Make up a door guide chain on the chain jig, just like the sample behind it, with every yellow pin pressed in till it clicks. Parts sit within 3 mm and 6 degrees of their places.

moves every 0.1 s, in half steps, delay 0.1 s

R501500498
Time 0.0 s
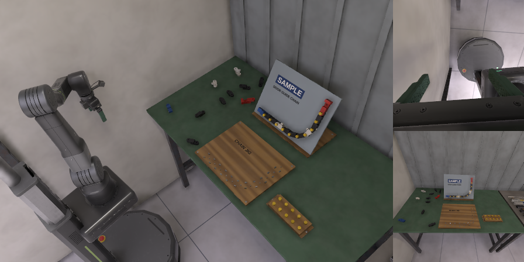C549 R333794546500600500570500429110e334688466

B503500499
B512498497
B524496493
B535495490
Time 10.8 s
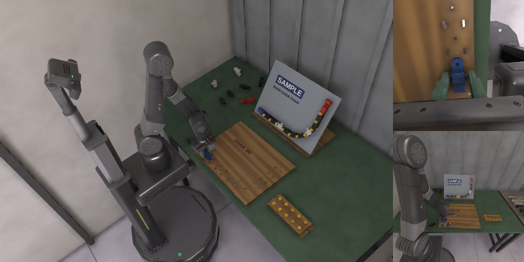C549 R463842504500600500419500441034e436695513

R499478502500500500512
R493464508500496500500
R486458517500490500500
R472468536500476500500
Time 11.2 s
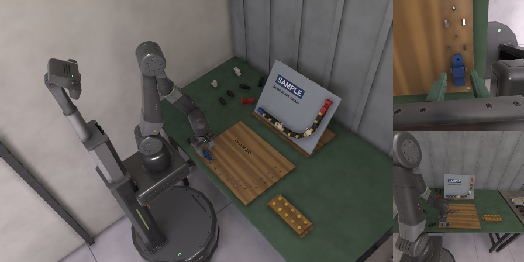C549 R461835506500600500421500438046e425691511

R459486557500462500500
R446498578500450500500
R439504587502446501500
R445516577502450501500
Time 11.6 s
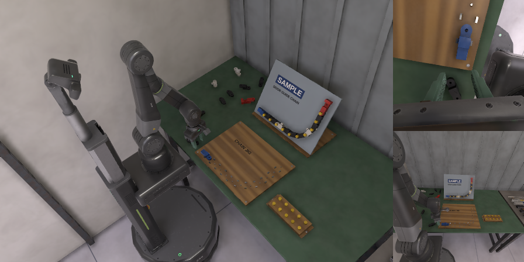C549 R453833518501600500442500419046e417690513

R458526559502462501500
R474526536502478501500
R489520516502490501500
R495510503502496501500
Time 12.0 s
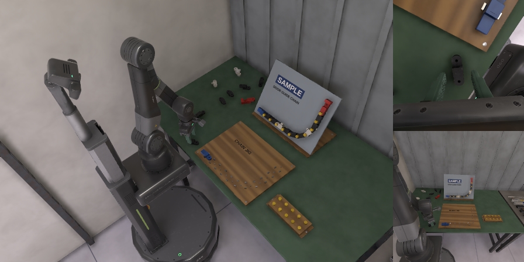C549 R445838529500600500462500407046e416691521

R497504500
hold
hold
R503514500500498500500
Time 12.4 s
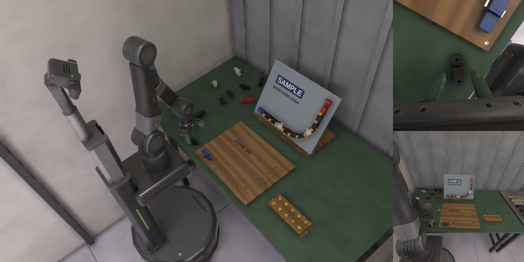C549 R445839529500600500463500407046e418692523

R504526498500496500484
R503530500
R500524500
hold
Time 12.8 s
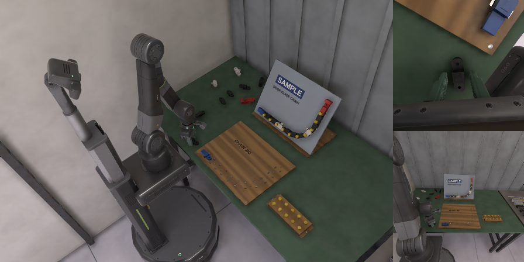C549 R445844529500600500465500406031e424694530

R500504500
hold
R500500500500500500482
hold
